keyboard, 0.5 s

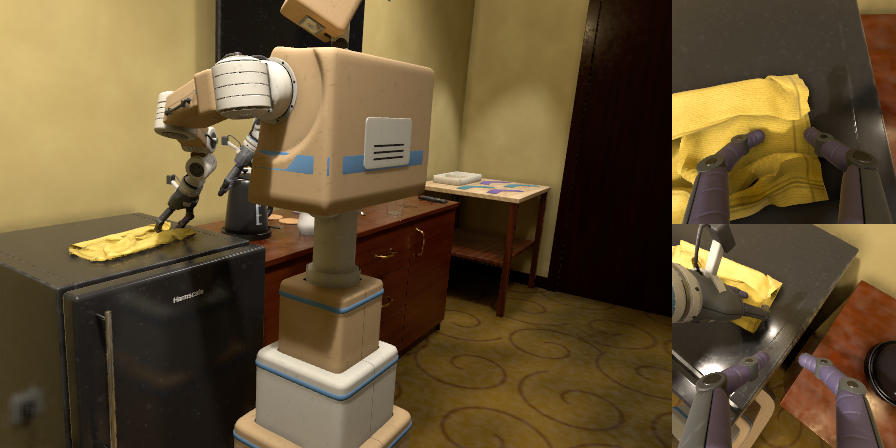R -315 256 1514, -53 85 0, 1 0 100, 33, tips 0 -25 146, 0 24 146. L -454 366 1442, -46 84 29, 53 0 85, 44, tips 0 31 146, 0 -30 146. Base. Camera 1232, 1 22 98, 100 -5 0

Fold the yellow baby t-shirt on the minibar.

R> x1 L> a1 f2 w1 index 0 -1 0
